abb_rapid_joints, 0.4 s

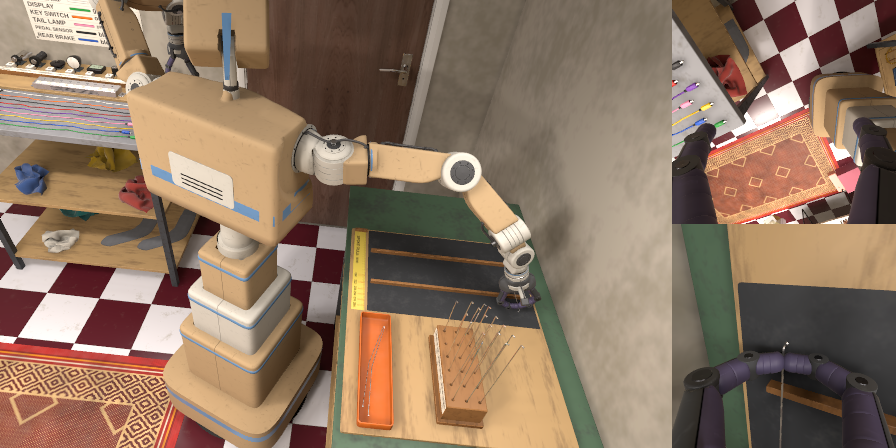R joints 103 62 137 57 31 12 21, 196 -822 16, 15 -33 -93, -37 86 -36, 0, tips 0 -7 129, 0 6 130. L joints -24 133 19 101 -69 35 -146, 348 467 245, 0 0 -100, -1 -100 0, 126, tips 0 75 146, 0 -74 147. Torso joints 542. Base. Camera -798 -649 1030, 68 28 -68, 46 -88 9
T_ROB_R: MoveAbsJ [102.7,61.9,136.8,57.3,30.9,12.5,21.1], vmax, fine, tool0;
T_ROB_R: g_MoveTo 0.0;
T_ROB_R: Set_thumb [0.0,-7.3,129.5];
T_ROB_R: Set_index [0.0,5.7,130.2];
T_ROB_L: MoveAbsJ [-24.1,133.0,19.1,101.1,-68.8,34.9,-145.7], vmax, fine, tool0;
T_ROB_L: g_MoveTo 126.1;
T_ROB_L: Set_thumb [0.0,74.5,146.0];
T_ROB_L: Set_index [0.0,-74.1,146.5];
Set_torso [542.1];
Set_base [0.0,0.0,0.0];

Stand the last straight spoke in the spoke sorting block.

T_ROB_R: MoveAbsJ [104.1,62.0,135.5,56.8,32.0,15.4,21.4], vmax, fine, tool0;
T_ROB_R: g_MoveTo 0.6;
T_ROB_R: Set_thumb [0.0,-1.2,126.5];
T_ROB_R: Set_index [0.0,-2.7,124.7];
Set_base [0.0,-0.1,0.0];
